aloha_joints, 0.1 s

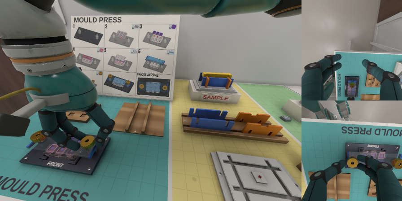R joints 82 17 -74 94 76 -89 16, 359 77 49, 0 0 -100, 24 97 0, 26, tips 0 -22 146, 12 21 147, -12 21 146. L joints 62 77 -49 99 -92 93 15, 451 367 139, 0 0 -100, 94 -35 0, 50, tips 0 34 146, 12 -33 146, -12 -32 146. Torso joints 486. Base. Head -12 34. Camera 195 -18 241, 81 -17 -57, -20 -98 0
[1.077, 1.338, -0.848, 1.731, -1.600, 1.616, 0.269, 0.39, 0.000, 0.034, 0.146, 0.012, -0.033, 0.146, -0.012, -0.032, 0.146, 1.439, 0.303, -1.297, 1.634, 1.319, -1.550, 0.272, 0.21, 0.000, -0.022, 0.146, 0.012, 0.021, 0.147, -0.012, 0.021, 0.146, 0.486, 0.000, 0.000, 0.000, -0.202, 0.601]

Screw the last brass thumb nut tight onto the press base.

[1.077, 1.338, -0.848, 1.731, -1.600, 1.616, 0.269, 0.40, 0.000, 0.035, 0.146, 0.012, -0.033, 0.146, -0.012, -0.033, 0.146, 1.467, 0.312, -1.325, 1.632, 1.348, -1.520, -0.226, 0.21, 0.000, -0.022, 0.146, 0.012, 0.021, 0.147, -0.012, 0.021, 0.146, 0.486, 0.000, 0.000, 0.000, -0.201, 0.601]
